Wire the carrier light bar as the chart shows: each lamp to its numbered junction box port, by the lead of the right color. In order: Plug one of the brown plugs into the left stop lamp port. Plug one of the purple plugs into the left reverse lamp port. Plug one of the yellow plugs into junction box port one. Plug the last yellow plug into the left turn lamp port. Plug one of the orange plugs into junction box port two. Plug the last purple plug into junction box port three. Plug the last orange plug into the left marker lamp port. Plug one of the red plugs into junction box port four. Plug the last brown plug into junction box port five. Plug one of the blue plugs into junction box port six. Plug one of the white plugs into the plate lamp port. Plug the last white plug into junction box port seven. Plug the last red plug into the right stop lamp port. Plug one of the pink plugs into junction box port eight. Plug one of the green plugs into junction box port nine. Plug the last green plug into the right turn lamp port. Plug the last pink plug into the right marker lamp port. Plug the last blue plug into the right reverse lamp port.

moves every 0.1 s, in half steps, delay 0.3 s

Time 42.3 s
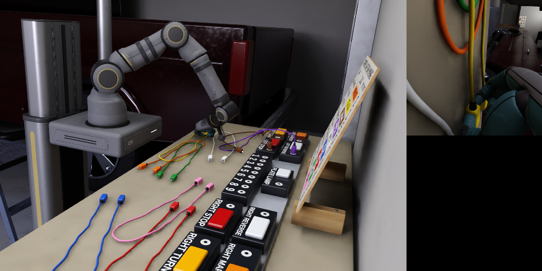C518 R513614599521570568405500530003t514527590i515550591m505536556e481518566

R506400486493518510500t501512494i502488493m500501498
R511404477490530518500t501508496i501491495
R516420468489540525500m500501499
R523438458487552532500t502510495i501489494
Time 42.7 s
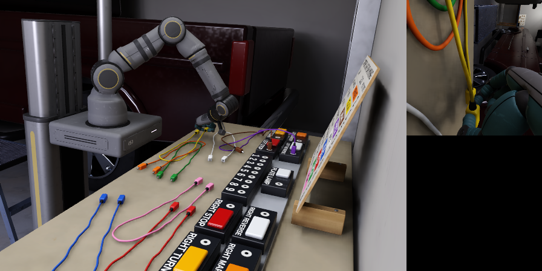C518 R514607599522571567405499532003t514527590i516550592m505537554e479514565

R531446444486562540500t501508496i502492495
R538450431486574548500
R546454415487580552500
R550460405488586557500i501492496
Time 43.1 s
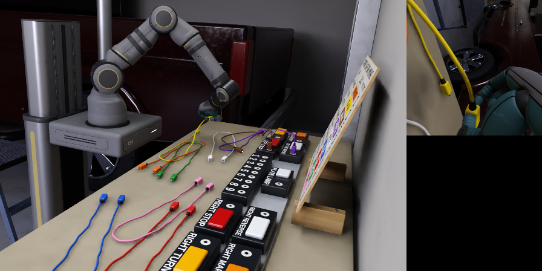C518 R517595594526578557415490552004t515527590i515549592m505538552e472506563

R554466398493588558500
R558472394495590561500
R560478390500590559500
R561484386504590561500
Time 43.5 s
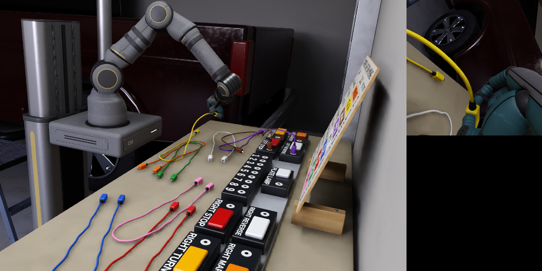C518 R523588580523589540450475583004t515527590i515549592m505538552e470503559

R560488384507590561500t501509496i502491495
R561492383511590559500t501511495i502489494
R561498383515590558500t502513494i503487493
R561504386520590557500t502515492i503486491
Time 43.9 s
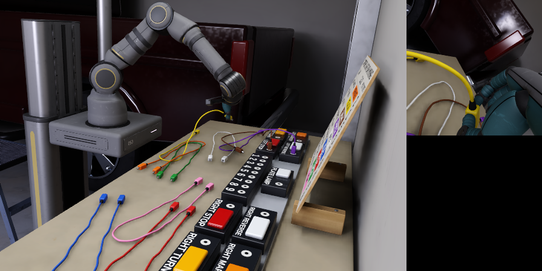C518 R532585563510594532503468595004t515527590i515549592m505538552e472505554

R560510384524590555500t502516491i504484490
R558514389525590554500t502518490i504483488
R554518393528588551500
R549522404528580545500
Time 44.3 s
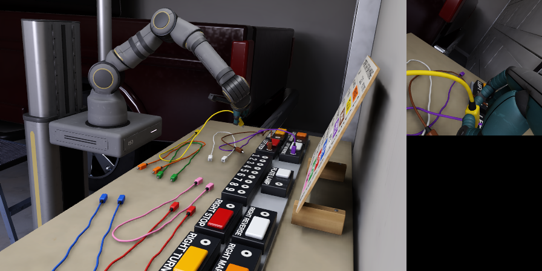C518 R541585545497592538556470577004t515527590i515549592m505538552e477510548

R543524415527574538500
R536526428525564531500
R530526442524558527500
R524528451523550523500
